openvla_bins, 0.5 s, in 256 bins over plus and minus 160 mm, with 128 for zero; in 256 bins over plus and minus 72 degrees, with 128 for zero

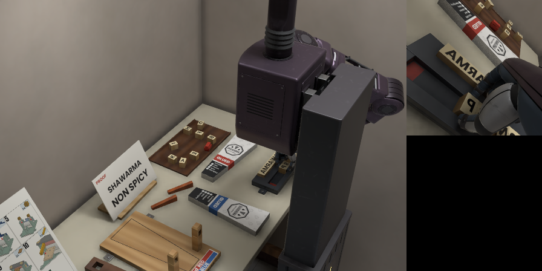R 277 107 1748, -1 82 57, -85 -31 42, 14, tips 13 21 104, 12 57 105, 5 38 52, -8 36 47, -18 35 42. Base. Camera 1151, -1 -81 -59

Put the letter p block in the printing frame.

123 115 121 128 127 127 82 128 118 129 127 138 129 128 128 132 128 127 131 128 126 131 128 128 128
